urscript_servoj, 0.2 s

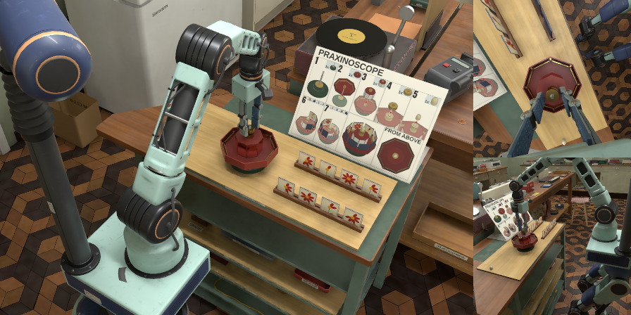R joints 8 29 17 96 -10 57 -65, 536 48 957, 0 0 -100, -98 20 0, 39. Torso joints 328. Base. Camera -506 -549 1996, 61 38 -70, 53 -85 0
servoj([0.1334, 0.5042, 0.3038, 1.6777, -0.1769, 0.9864, -1.1368])
rq_move(184)
set_torso([0.328])
set_base([0.000, 0.000, 0.0000])

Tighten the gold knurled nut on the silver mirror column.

servoj([0.2119, 0.5169, 0.4102, 1.6798, -0.2402, 0.9931, -1.5673])
